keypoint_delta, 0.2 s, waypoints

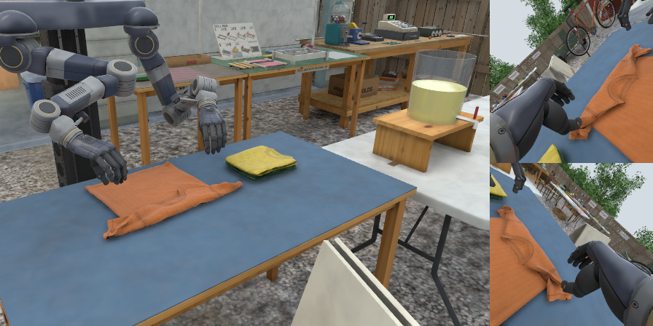R -336 507 1016, 33 94 -10, 90 -34 -28, 40, tips 15 19 124, 21 74 125, 4 74 126, -12 75 122, -28 77 110. L -101 506 1236, 8 94 -33, -22 34 91, 41, tips 15 -19 124, 21 -75 125, 4 -75 125, -12 -75 122, -28 -77 109. Base. Camera 639, 1 41 91, 100 -3 0

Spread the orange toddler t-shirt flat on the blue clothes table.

R500500500496502501504499499t500500500i500500500m500499500r500499500l500500500 L500500500492512532508488468t500522501i502476501m501480502r501527480l504520492 B500500500
